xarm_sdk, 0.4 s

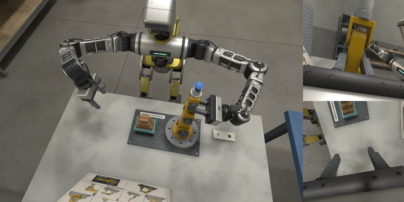R 454 -231 283, 0 21 -98, 100 -2 0, 70. L 464 168 365, -2 -97 22, -100 2 0, 30. Base. Camera 809 73 973, -48 -9 -87, -16 99 -1
right.set_servo_cartesian([453.7, -230.6, 283.4, -179.9, -11.9, 88.6])
right.set_gripper_position(543)
left.set_servo_cartesian([463.8, 167.8, 365.0, 0.0, -77.2, 88.7])
left.set_gripper_position(231)
base.move(0.0, 0.0, 0.0)

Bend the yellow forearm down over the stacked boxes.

right.set_servo_cartesian([454.0, -231.5, 283.2, -179.9, -12.0, 88.6])
left.set_servo_cartesian([462.6, 105.9, 354.2, 176.3, -85.5, -87.5])
left.set_gripper_position(185)
base.move(0.1, -0.1, 0.0)
